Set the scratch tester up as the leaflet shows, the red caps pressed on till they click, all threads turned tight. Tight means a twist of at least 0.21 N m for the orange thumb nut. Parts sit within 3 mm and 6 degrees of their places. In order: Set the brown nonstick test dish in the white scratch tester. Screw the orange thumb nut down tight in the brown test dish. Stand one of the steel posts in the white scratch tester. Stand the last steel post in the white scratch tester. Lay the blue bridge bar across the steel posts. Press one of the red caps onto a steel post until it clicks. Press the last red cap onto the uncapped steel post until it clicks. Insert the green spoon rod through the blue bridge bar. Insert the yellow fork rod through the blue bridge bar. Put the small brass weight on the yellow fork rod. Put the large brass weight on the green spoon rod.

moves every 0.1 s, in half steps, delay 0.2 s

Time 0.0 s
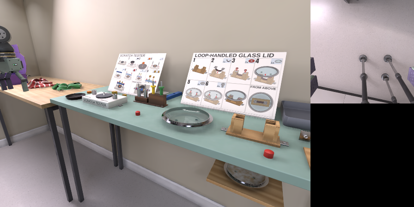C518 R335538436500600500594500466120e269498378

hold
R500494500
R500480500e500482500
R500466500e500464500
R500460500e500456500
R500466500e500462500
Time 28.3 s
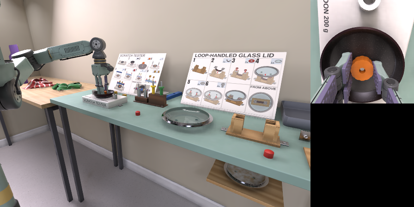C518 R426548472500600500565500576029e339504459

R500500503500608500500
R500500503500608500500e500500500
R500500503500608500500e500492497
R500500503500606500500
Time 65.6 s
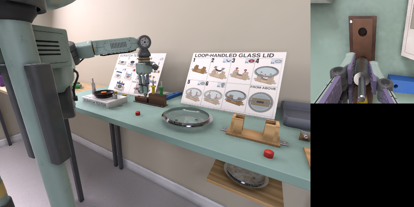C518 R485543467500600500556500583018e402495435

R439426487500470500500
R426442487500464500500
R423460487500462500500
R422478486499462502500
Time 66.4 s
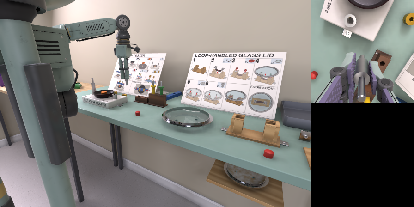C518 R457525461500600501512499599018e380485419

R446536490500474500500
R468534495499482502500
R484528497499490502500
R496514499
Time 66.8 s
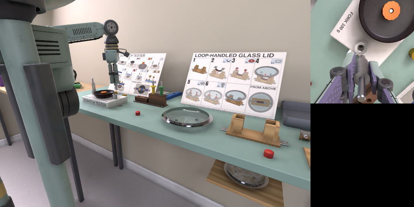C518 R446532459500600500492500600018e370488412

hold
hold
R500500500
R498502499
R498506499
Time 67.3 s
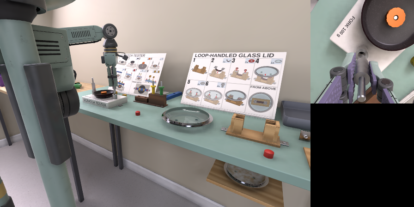C518 R445534459500600500490500600018e370488412

R498510499
R498510499e495500496
R498510499e495500496
R500510500e497502497
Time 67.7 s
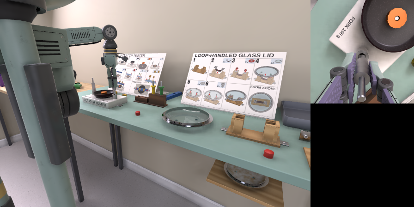C518 R444536459500600500490500600018e369489411

R500512500
R500510500
R500510500
R500510500
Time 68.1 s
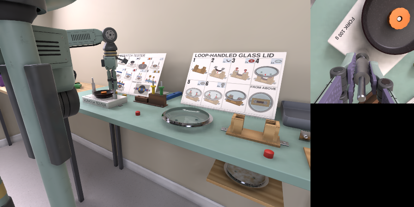C518 R444539459500600500491500600018e369489411

R500510500
R500510500
R500510500
R500508500501500498514
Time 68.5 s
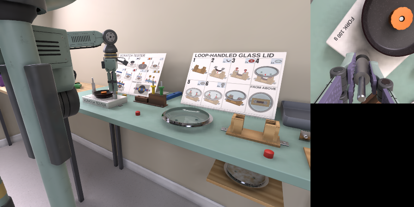C518 R444541459500600500490500600018e368490412

R500504500
hold
hold
hold
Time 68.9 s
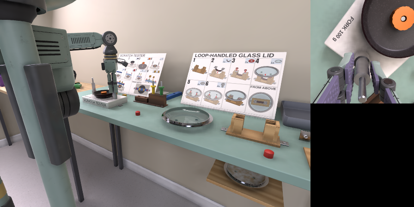C518 R444542459500600501490499600031e368491411

hold
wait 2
R500484500
R500464500
R500440500
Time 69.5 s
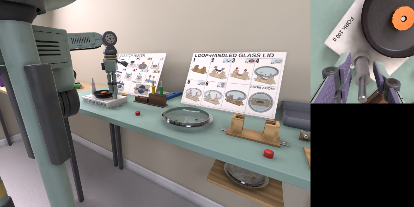C518 R444541459500600501490499600032e368491411

R503426500
R509430502499498502500e519482508
R519444505499496502513e524500524
R549470516500488500500e542496537
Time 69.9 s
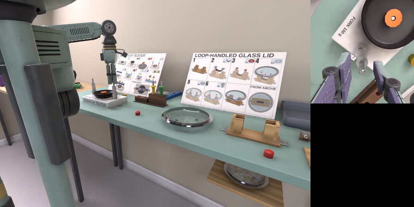C518 R445527459500600501490499599032e371486411

R578490527500480500500
R597504532500476500500e579496558
R605512533500474500500e587512565
R606520534500472500500e590512557
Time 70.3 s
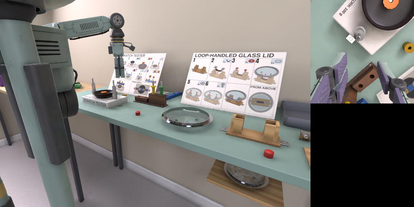C518 R459523464500600500478500597045e383484421

R603520534500472500500
R605520536501472498500
R606520537503472500500
R605522536503474500500
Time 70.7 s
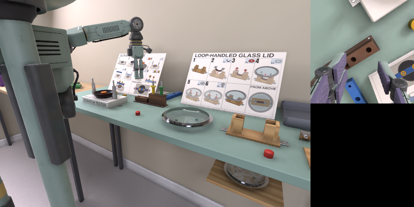C518 R482527471500600499458501591045e404486431

R603524534501474498500
R599530536501472498500
R597538539503472500500
R591550540503474500500
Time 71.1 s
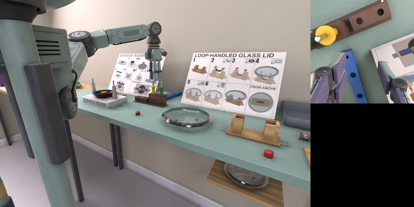C518 R504532479500600499441500581045e426489437

R581562540501476498500
R560566533501482498500
R543562527503486500500
R523548516503492500500
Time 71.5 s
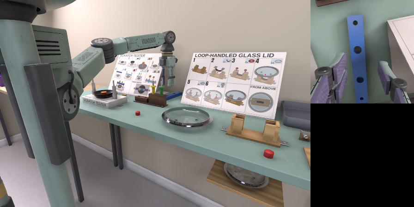C518 R520543486499600499428500570045e446497438

R512534507501496498500
R505518504
R502506501
hold
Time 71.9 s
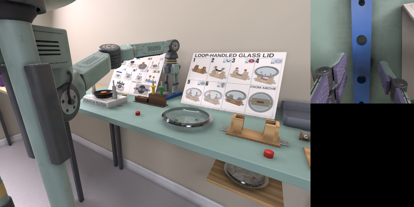C518 R524551489500600500425500567045e450501439

hold
R500510500
R501520498
R501530498
R500532500
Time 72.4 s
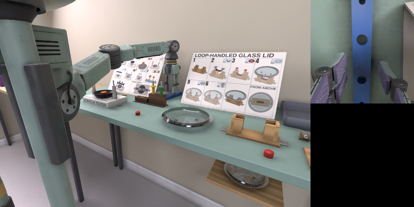C518 R524552489500600500425500567045e449502439

R500528500
R500520500502500501473
R500510500
R500506500
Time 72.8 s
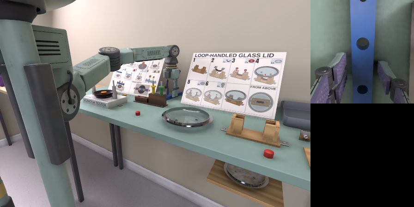C518 R524558488500600500425500567045e448504440

hold
hold
hold
hold
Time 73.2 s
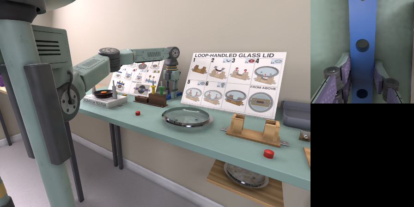C518 R524559489499600501425499567030e448504440

hold
R498484499498502499500
R494462498498506499500
R481434495500516500500
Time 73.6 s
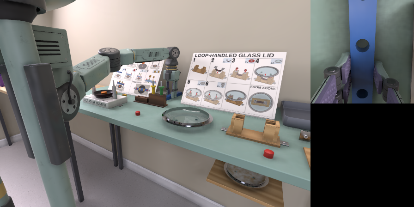C518 R524559488499600501426499567029e448504440

R468416489502528501500
R453416482501536498500
R442428476500538500500
R430442475499538502500
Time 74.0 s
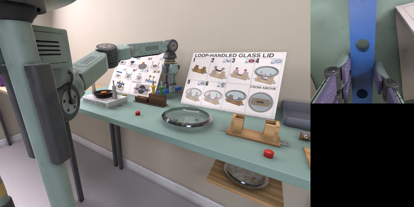C518 R519545487500600501437499577029e441496439

R420452474499538502500
R408460477498540499500
R400468481498540499500
R397474484499538502500
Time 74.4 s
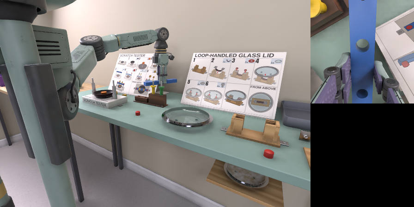C518 R504534481500600501461499592029e423490437

R393476486499540502500
R395478487499538502500
R392480487499538502500
R390480486499540502500
